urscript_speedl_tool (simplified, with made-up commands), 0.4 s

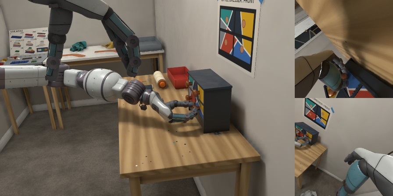R -110 122 458, 0 100 0, 99 0 10, 119, tips 21 -14 152, 30 130 154, 6 130 155. L 147 450 955, 99 0 12, -11 -35 93, 19, tips 21 -39 153, 34 -76 155, 9 -79 155. Base. Camera 536, -3 38 93, 100 7 0

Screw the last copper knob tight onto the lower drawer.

right: speedl(in_tool([0.000, 0.000, 0.000, 0.00, 0.00, 0.00]), a=5)
right: rq_move(0)
right: set_thumb([0.000, 0.000, 0.000])
right: set_index([0.000, 0.000, 0.000])
right: set_middle([0.000, 0.000, 0.000])
left: speedl(in_tool([-0.001, -0.001, 0.001, 0.00, -0.02, 0.88]), a=5)
left: rq_move(252)
left: set_thumb([0.003, -0.030, -0.012])
left: set_index([-0.002, 0.019, -0.006])
left: set_middle([-0.002, 0.019, -0.006])
set_base([0.000, 0.000, 0.000])
